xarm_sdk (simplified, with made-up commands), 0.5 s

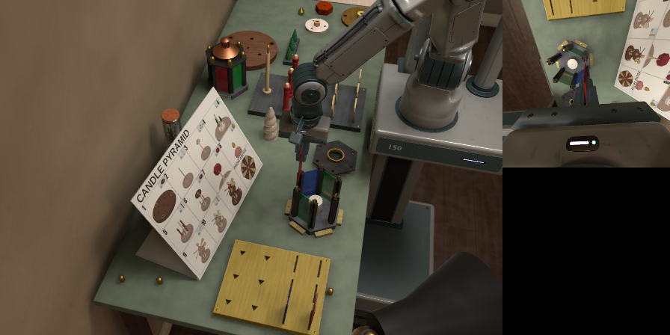R 323 -296 227, 0 0 -100, 0 -100 0, 2. Base. Camera 1154 -212 1145, -63 -16 -76, -24 97 0
arm.set_servo_cartesian([322.6, -295.8, 227.4, 180.0, 0.2, 0.0])
arm.set_gripper_position(14)
base.move(0.0, 0.0, 0.0)

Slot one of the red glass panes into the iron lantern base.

arm.set_servo_cartesian([323.4, -295.6, 204.2, 180.0, 0.2, 0.0])
arm.set_gripper_position(0)
